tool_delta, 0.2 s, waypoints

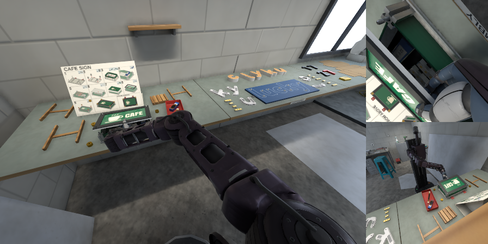R -293 433 488, -35 -18 92, 5 98 21, 8, tips 13 36 104, 17 57 104, 3 56 105, -10 53 102, -23 54 91. Base. Head -28 42. Camera 1350, 0 67 74, 100 0 0

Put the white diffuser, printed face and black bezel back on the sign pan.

R499502500491501503504t500497500i500503500m500503500r500503500l500504500 B500500500
